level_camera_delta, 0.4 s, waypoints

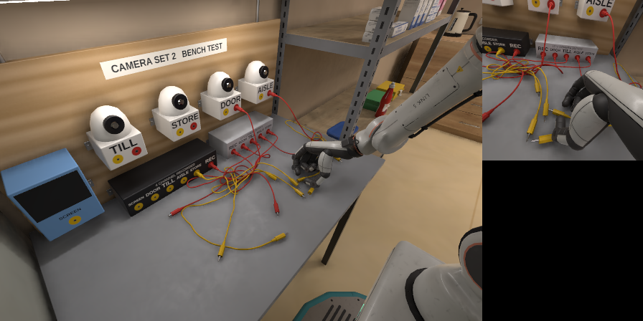R 209 545 575, -40 90 -20, -44 1 90, 12, tips 24 42 155, 25 90 157, 9 61 106, -14 57 94, -31 56 85. Base. Camera 1344, 0 63 78, 100 0 0

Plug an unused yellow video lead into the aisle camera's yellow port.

R500502498500500500499t500500501i500499501m500500500r500500500l500500500 B500500500
